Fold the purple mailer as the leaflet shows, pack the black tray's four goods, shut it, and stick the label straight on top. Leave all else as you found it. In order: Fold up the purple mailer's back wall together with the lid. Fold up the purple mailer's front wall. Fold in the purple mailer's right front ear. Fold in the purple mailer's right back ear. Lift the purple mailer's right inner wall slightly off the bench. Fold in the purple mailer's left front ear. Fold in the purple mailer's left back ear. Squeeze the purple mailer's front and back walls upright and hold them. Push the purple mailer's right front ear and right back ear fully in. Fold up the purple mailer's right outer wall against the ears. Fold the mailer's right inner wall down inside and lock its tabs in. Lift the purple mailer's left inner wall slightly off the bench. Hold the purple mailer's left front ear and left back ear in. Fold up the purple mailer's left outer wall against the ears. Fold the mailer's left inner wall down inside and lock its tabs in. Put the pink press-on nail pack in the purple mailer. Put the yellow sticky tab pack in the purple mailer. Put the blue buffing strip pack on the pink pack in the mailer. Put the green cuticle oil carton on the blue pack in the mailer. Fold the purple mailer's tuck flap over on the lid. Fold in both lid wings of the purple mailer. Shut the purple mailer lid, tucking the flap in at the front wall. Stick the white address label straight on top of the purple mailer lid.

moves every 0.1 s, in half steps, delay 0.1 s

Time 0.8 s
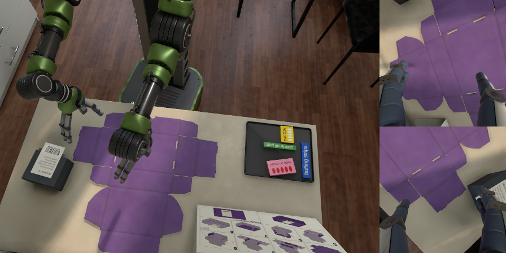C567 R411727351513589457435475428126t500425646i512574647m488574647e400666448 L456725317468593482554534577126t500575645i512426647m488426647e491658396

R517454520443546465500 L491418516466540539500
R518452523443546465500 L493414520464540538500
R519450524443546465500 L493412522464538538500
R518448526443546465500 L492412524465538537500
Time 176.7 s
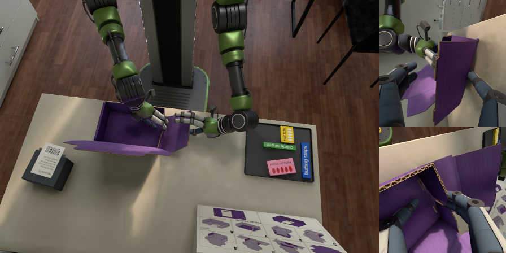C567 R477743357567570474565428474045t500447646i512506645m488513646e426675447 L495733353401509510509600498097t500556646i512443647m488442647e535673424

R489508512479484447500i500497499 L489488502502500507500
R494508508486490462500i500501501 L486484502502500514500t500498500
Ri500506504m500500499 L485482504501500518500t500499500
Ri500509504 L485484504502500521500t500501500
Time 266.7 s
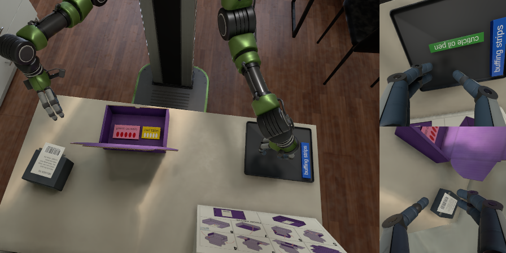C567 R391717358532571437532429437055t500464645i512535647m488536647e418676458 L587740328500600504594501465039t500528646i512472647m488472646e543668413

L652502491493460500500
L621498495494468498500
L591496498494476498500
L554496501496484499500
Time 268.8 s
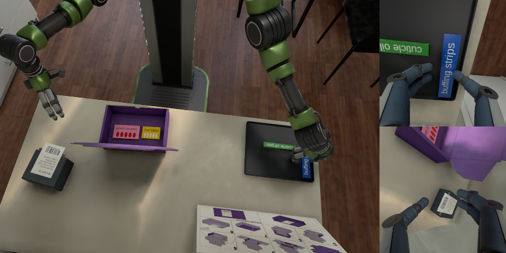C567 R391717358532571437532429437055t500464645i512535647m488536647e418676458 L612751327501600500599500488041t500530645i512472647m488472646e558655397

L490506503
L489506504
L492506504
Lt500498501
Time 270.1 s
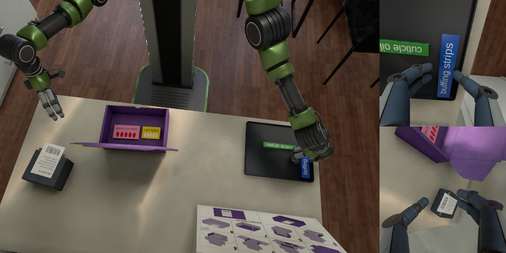C567 R391717358532571437532429437055t500464645i512535647m488536647e418676458 L613751327500600500599500488039t500528646i512472647m488472646e558655397

L498500503
L493498502
L488498503
L484498505
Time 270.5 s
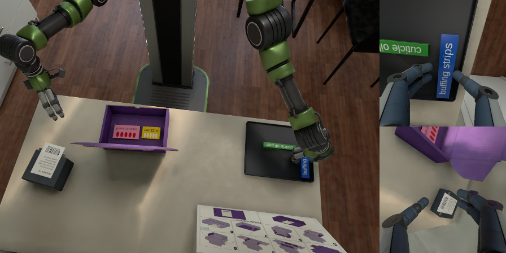C567 R391717358532571437532429437055t500464645i512535647m488536647e418676458 L612751327500600500599500488040t500529646i512472647m488472646e558655397

L484498505
L486498505
hold
L496502502
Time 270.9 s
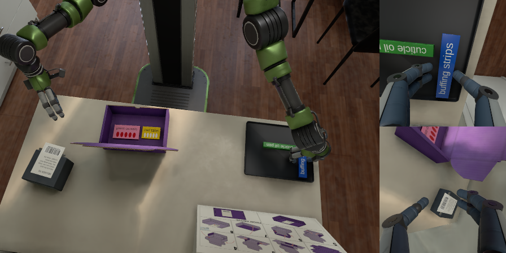C567 R391717358532571437532429437055t500464645i512535647m488536647e418676458 L610751327500600500599500488040t500529646i512472647m488472646e557657398

L500504503
hold
hold
hold
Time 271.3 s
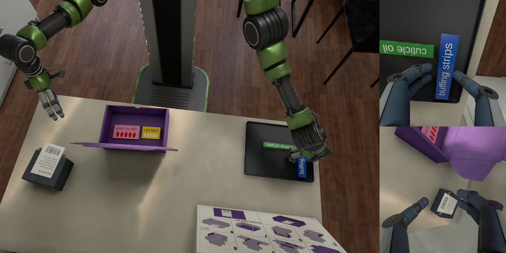C567 R391717358532571437532429437055t500464645i512535647m488536647e418676458 L610752327500600500599500488040t500529646i512472647m488472646e557656398

L499498502
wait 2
L503498502500502500500t500496500i500504500m500504500
L505498504t500495500i500505500m500505500
L506498505t500495500i500505500
L502498504498502499500t500495500i500505500m500505500
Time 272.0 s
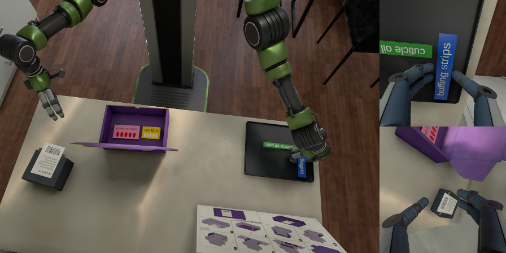C567 R391717358532571437532429437055t500464645i512535647m488536647e418676458 L611752327500600501599500487030t500524645i512477647m488476646e558656397

Lt500495500i500505500m500505500
hold
L499498502500500500500t500497499i500502499m500501499
L500496503t500494497i500504498m500503498
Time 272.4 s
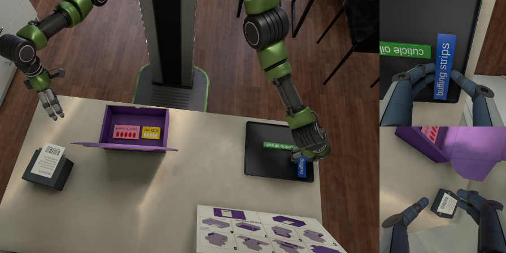C567 R391717358532571437532429437055t500464645i512535647m488536647e418676458 L611752327501600500599499487027t500522646i512478647m488478647e557656398

L500486503t500491497i500506498m500505498
L500472503t500492497
L498450503i500507498m500506499
L498434503
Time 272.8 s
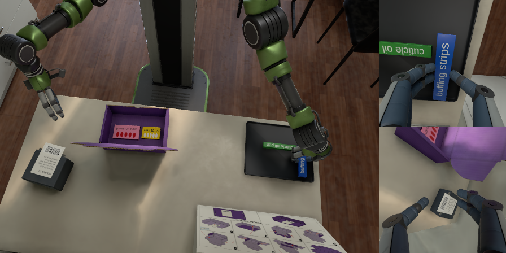C567 R391717358532571437532429437055t500464645i512535647m488536647e418676458 L611749328500600500599500487026t500521645i512478646m488478646e556658400

L498444503
L498464503
hold
L499494502
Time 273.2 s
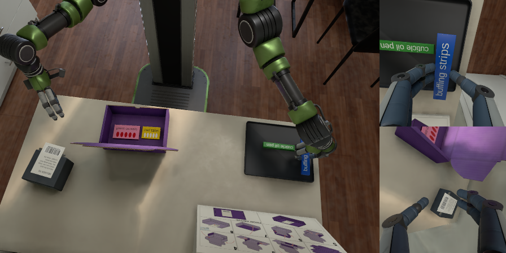C567 R391717358532571437532429437055t500464645i512535647m488536647e418676458 L611742328501600500599500487026t500521645i512478646m488478646e555661403

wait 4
L499496502
L497496500
hold
hold
hold
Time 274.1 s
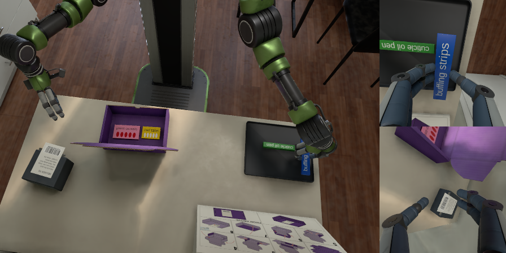C567 R391717358532571437532429437055t500464645i512535647m488536647e418676458 L611742327500600500599500487026t500521645i512478646m488478646e555661403

L438488513502516501500
L375480524503532500500
L324472536504544501500
L305466542504550501500
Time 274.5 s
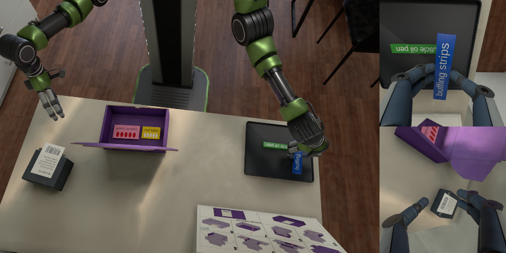C567 R391717358532571437532429437055t500464645i512535647m488536647e418676458 L597740330501600501597500475026t500521645i512478646m488478646e546667412

L299462545504552501500
L298464547503554502500
L298466547503554502500
L299468545503554502500
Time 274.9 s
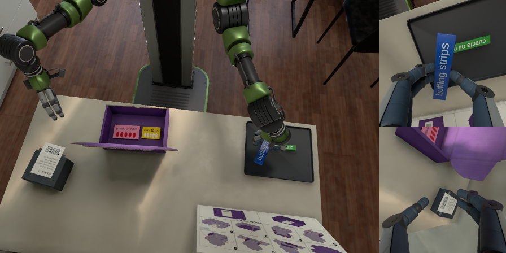C567 R391717358532571437532429437055t500464645i512535647m488536647e418676458 L565734336501600503586500448026t500521645i512478646m488478646e534674429

L298470544503556502500
L296472543502556504500
L296474543502556504500m500507498
L296478540500556503500
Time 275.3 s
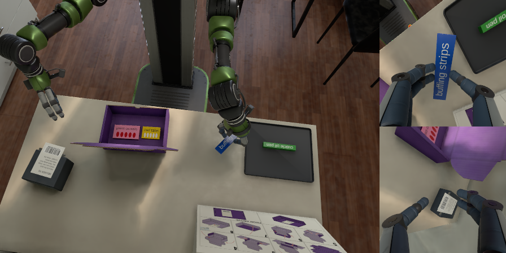C567 R391717358532571437532429437055t500464645i512535647m488536647e418676458 L533730342502600504566501425026t500521645i512478646m488478646e529676440

L295482537502558501500
L295486535502558501500
L293488531500558503500
L291490529499556502500
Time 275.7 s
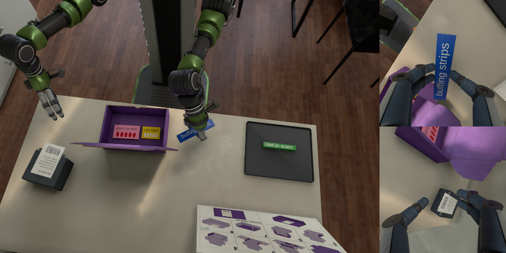C567 R391717358532571437532429437055t500464645i512535647m488536647e418676458 L501727347503600503540502408026t500521645i512478646m488478646e526676441

L291496529498556503500
L296502530498554503500
L311514529499550504500
L335524527498544506500
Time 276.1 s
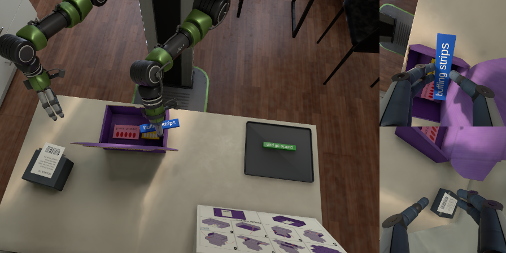C567 R391717358532571437532429437055t500464645i512535647m488536647e418676458 L470727351504600501512501401026t500521645i512478646m488478646e519675436

L371528523498534506500
L404526518498526506500
L439518512499516504500
hold
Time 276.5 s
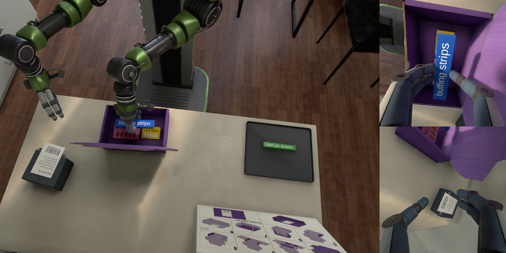C567 R391717358532571437532429437055t500464645i512535647m488536647e418676458 L452731354502600500496500400026t500521645i512478646m488478646e513674433

L488504503500504503500
hold
Lt500494499
hold
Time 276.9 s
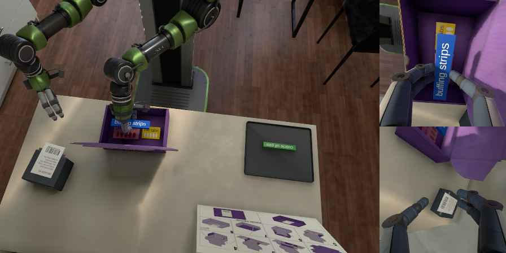C567 R391717358532571437532429437055t500464645i512535647m488536647e418676458 L450732354501600500494500400026t500521645i512479646m488478646e512673433

L503498502
hold
L502512501
L502536501
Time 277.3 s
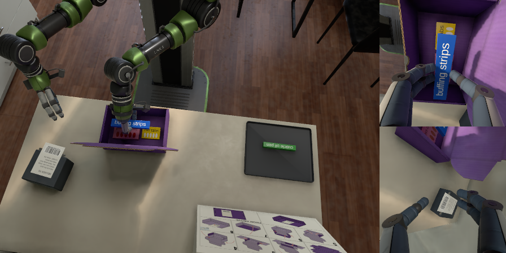C567 R391717358532571437532429437055t500464645i512535647m488536647e418676458 L450732354500600500494500400026t500522645i512479646m488479646e513673433

L502558501500498500500
L502568501
L502564501
L502554501
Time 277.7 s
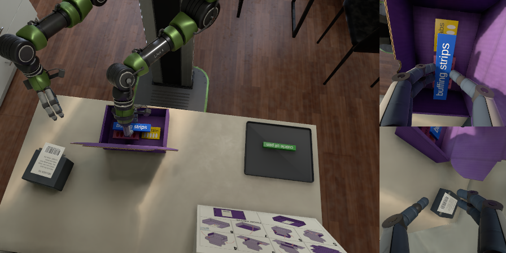C567 R391717358532571437532429437055t500464645i512535647m488536647e418676458 L450742354501600500495500400026t500522645i512479646m488479646e512673432

L500542503
L500532503
L502524501
hold
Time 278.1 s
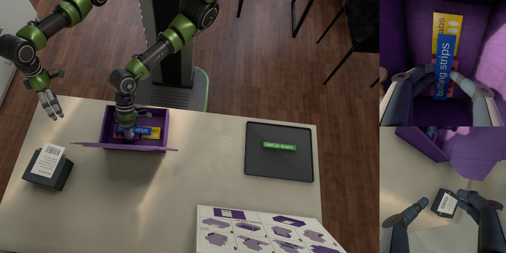C567 R391717358532571437532429437055t500464645i512535647m488536647e418676458 L450749354501600500495500400026t500522645i512479646m488479646e511673431

hold
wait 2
Lt500495499i500505499m500505499
Lt500498500i500502500m500502500
Lt500501500i500499500m500499500
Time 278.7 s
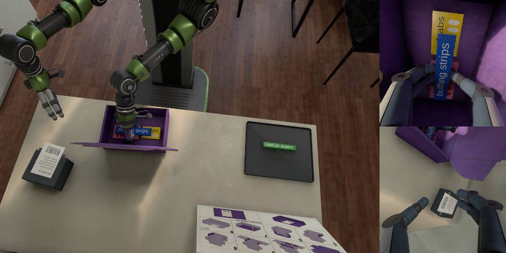C567 R391717358532571437532429437055t500464645i512535647m488536647e418676458 L450749354500600500495500400026t500521645i512479646m488479646e511673431

Lt500503500i500498500m500498500
Lt500504500i500497500m500497500
Lt500505500i500496500m500496500
Lt500506500i500495500m500494500
Lt500506500i500494500m500494500
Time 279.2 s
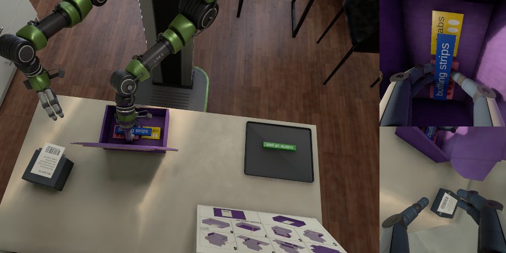C567 R391717358532571437532429437055t500464645i512535647m488536647e418676458 L450749354500600500495500400034t500526645i512475646m488475646e511673431

Lt500506500i500495500m500495500
Li500498500m500499500
Lt500504501i500501500m500501500
Lt500500501m500502500
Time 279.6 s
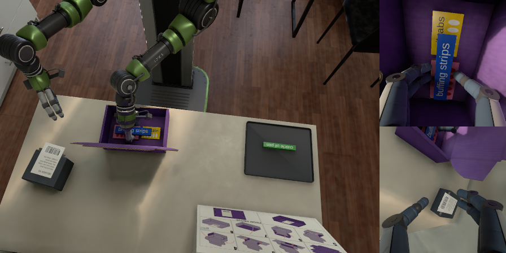C567 R391717358532571437532429437055t500464645i512535647m488536647e418676458 L450749354501600500495500400043t500531645i512471646m488471646e511673431

Lt500498500
L502486501
L500470503t500498500
L500440503
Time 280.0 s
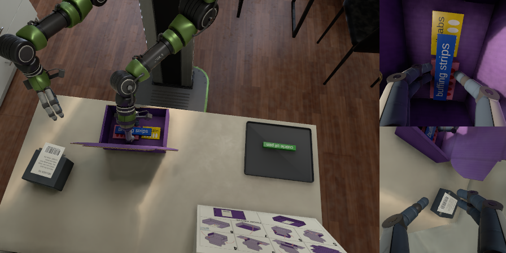C567 R391717358532571437532429437055t500464645i512535647m488536647e418676458 L450748354501600500495500400040t500530645i512472646m488472646e511673431

L502414501
L502388501
L507380500500496503500
L534408498504468521500
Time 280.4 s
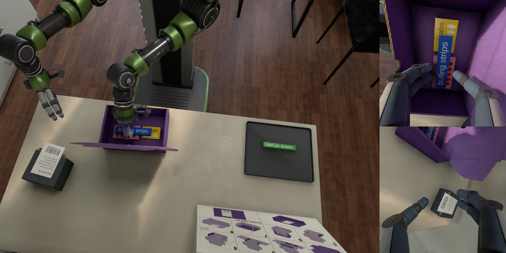C567 R391717358532571437532429437055t500464645i512535647m488536647e418676458 L450735354500600500495500400040t500529646i512472646m488472646e512673433

L565448493506438542500
L590480490510412557500
L600494490509400564500
L604500490508396566500
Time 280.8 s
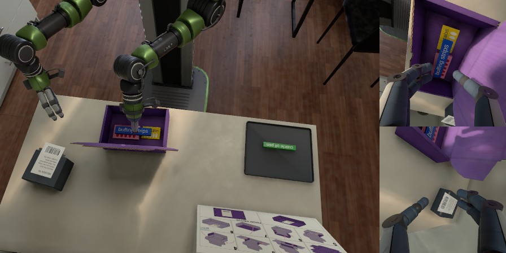C567 R391717358532571437532429437055t500464645i512535647m488536647e418676458 L460726353474597499533508406039t500529646i512472646m488472646e522676439

L604504490508394566500
L603504492508394566500
L600506492508392566500
L601506495507392565500
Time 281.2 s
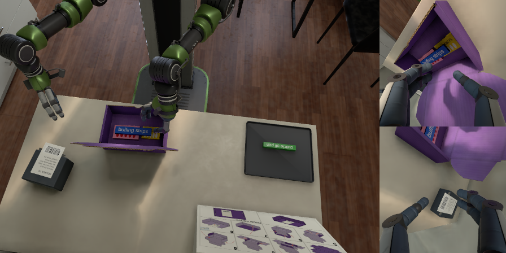C567 R391717358532571437532429437055t500464645i512535647m488536647e418676458 L476727351446582480572532439039t500529646i512472646m488472646e531677451

L598508496507392565500
L600508497507392565500
L600508497508390563500
L598508496508390563500
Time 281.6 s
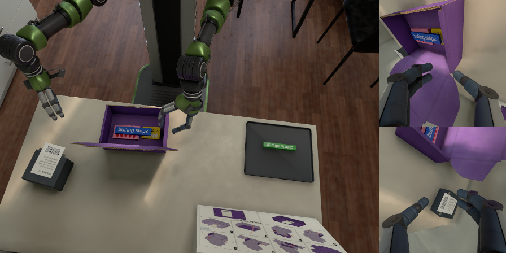C567 R391717358532571437532429437055t500464645i512535647m488536647e418676458 L491728349442563448578561487039t500529646i512472646m488472646e534676463

L597510497506390562500
L595510496506390562500
L595510496506390562500
L595510496506390562500
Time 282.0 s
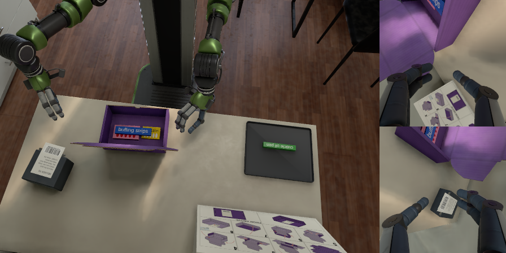C567 R391717358532571437532429437055t500464645i512535647m488536647e418676458 L505729348459550424553581525039t500529646i512472646m488472646e533674471

L596510494506390562500
L596512494506390562500
L596512494506388562500
L595512493506388562500
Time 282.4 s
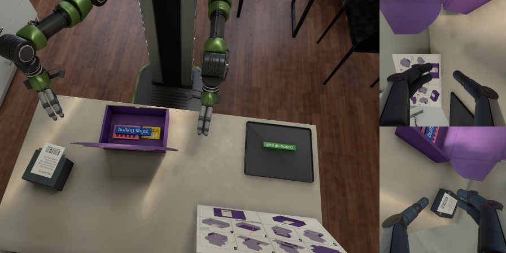C567 R391717358532571437532429437055t500464645i512535647m488536647e418676458 L523730346499544410493589544039t500529646i512472646m488472646e532674473

L596512492506390562500
L594512490506390562500
L596512489506390562500
L596512489505390564500
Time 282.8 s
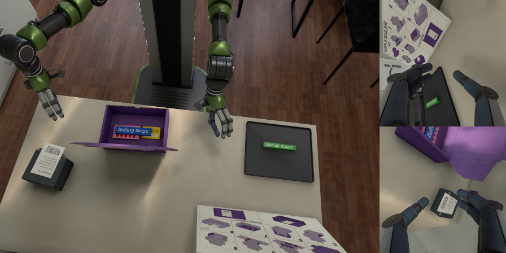C567 R391717358532571437532429437055t500464645i512535647m488536647e418676458 L537732344530551420447579531039t500529646i512472646m488472646e530675468

L597512487505390564500
L597512487505390564500
L598512488505390564500
L600510487505390564500
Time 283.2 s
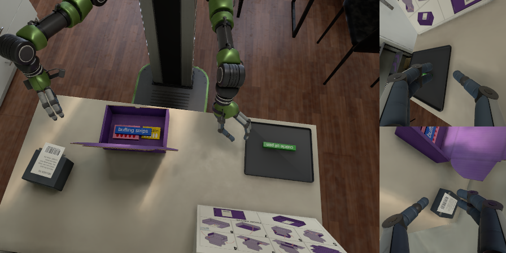C567 R391717358532571437532429437055t500464645i512535647m488536647e418676458 L554735343551570451415550484039t500529646i512472646m488472646e529676458

L601510488502390564500
L601510488502392564500
L603510489501392566500
L604510490501392566500
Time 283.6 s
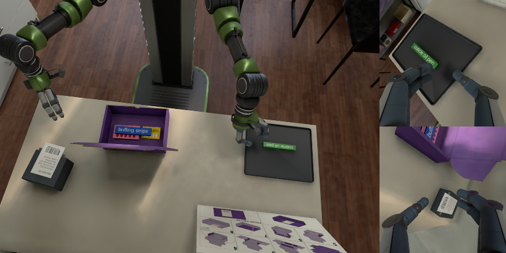C567 R391717358532571437532429437055t500464645i512535647m488536647e418676458 L568737341545586478423525441039t500529646i512472646m488472646e532676445

L604510490501394566500
L596508492502402561500
L585506493501414553500
L567504497501432543500
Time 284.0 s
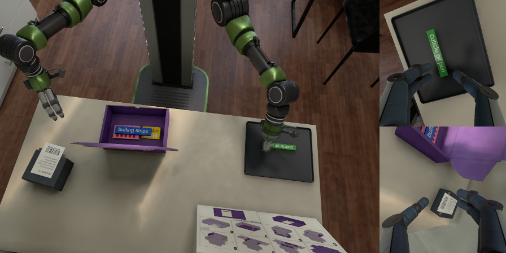C567 R391717358532571437532429437055t500464645i512535647m488536647e418676458 L584740340518598498462505408039t500529646i512472646m488472646e540674432

L552504501499448532500
L532502501500468520500
hold
hold
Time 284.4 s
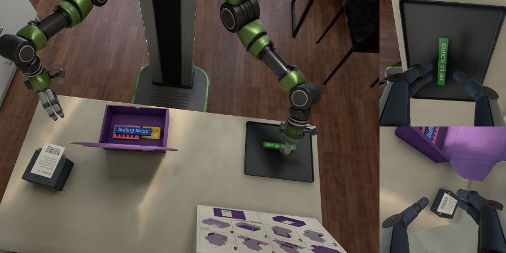C567 R391717358532571437532429437055t500464645i512535647m488536647e418676458 L591741340501600501489501401039t500529646i512472646m488472646e545673428

hold
hold
L499518502497500500500t500499500
L499538502t500495499i500503500m500503500
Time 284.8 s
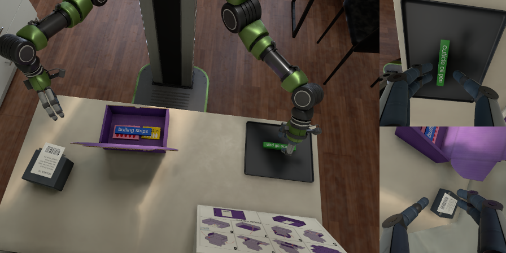C567 R391717358532571437532429437055t500464645i512535647m488536647e418676458 L592741340500600500490500401039t500529646i512472646m488472646e545673428

L499548504t500498500i500502500m500502500
L500546503t500495499i500504500m500503500
L500538503500502500500t500501500i500501500m500501500
L499530502
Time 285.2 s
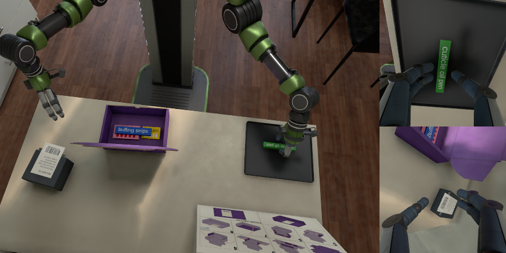C567 R391717358532571437532429437055t500464645i512535647m488536647e418676458 L592749340500600500490500401032t500525645i512475646m488475646e546672427

L499522502i500499500
L499514502
hold
hold
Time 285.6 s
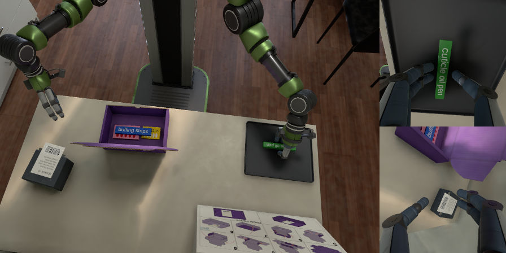C567 R391717358532571437532429437055t500464645i512535647m488536647e418676458 L592752340500600500489500401035t500527645i512475646m488475646e546672426

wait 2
Lt500492500i500508500m500508500
Lt500489500i500512500m500511500
Lt500492500i500508500m500507500
Lt500497499i500503499m500503499
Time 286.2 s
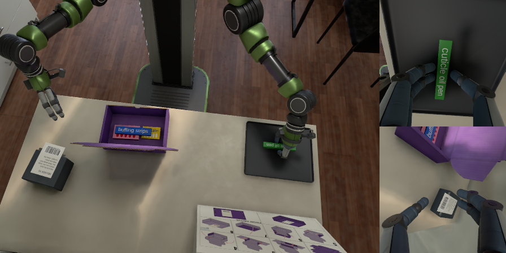C567 R391717358532571437532429437055t500464645i512535647m488536647e418676458 L592752340500600500489500401020t500519645i512482647m488482647e546672426

Lt500494498i500504498m500505498
Lt500492497i500506498m500506498
hold
hold
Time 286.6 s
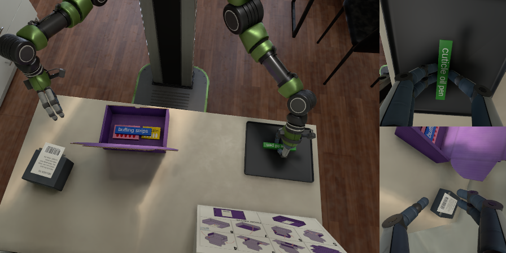C567 R391717358532571437532429437055t500464645i512535647m488536647e418676458 L592752340500600500489500401016t500517645i512484646m488484646e546672426

Lm500506498
hold
L499492502
L499482502
L499462502
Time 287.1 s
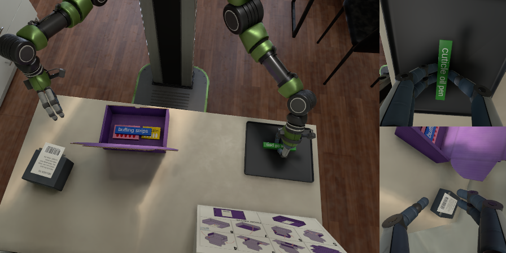C567 R391717358532571437532429437055t500464645i512535647m488536647e418676458 L592751340500600500489500401016t500517644i512484646m488484646e546672426

L500440503
L500438503
L499456504
hold
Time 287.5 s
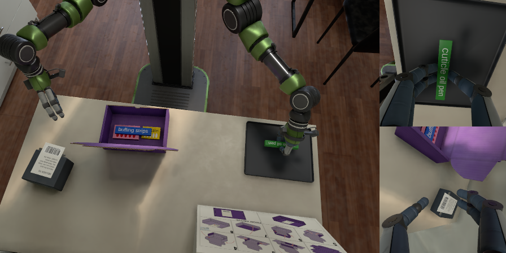C567 R391717358532571437532429437055t500464645i512535647m488536647e418676458 L592743340500600500489500401016t500517644i512484646m488484646e545673428

L499490502
hold
hold
hold
